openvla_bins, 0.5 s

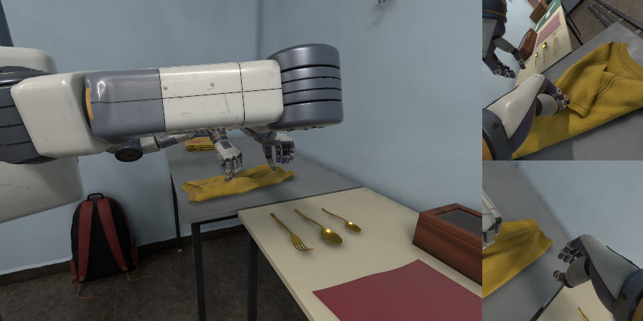R 117 8 804, 20 85 49, 56 -51 66, 27, tips 15 26 124, 21 68 125, 4 68 125, -13 68 122, -28 71 109. L -46 63 907, 11 96 27, -55 -17 82, 0, tips 13 -48 124, 22 -51 126, 2 -46 125, -13 -47 121, -28 -49 109. Camera 1142, 0 -95 -31

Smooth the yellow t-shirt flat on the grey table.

128 128 128 128 128 128 74 128 128 128 128 128 128 128 128 128 128 128 128 128 128 128 123 119 129 114 131 120 0 128 129 128 128 128 128 128 128 128 128 128 128 128 128 128
